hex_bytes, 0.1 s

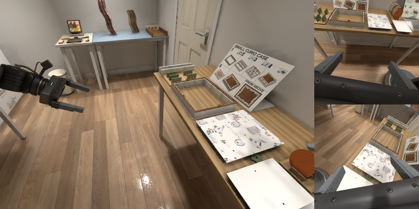R 393 259 244, -47 58 67, 53 -42 74, 110. L -281 327 452, 85 50 18, 16 8 -98, 110. Base. Camera 563, 0 62 79, 100 0 0

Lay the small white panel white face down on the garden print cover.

800800800800800800000803801809800800800000817800777
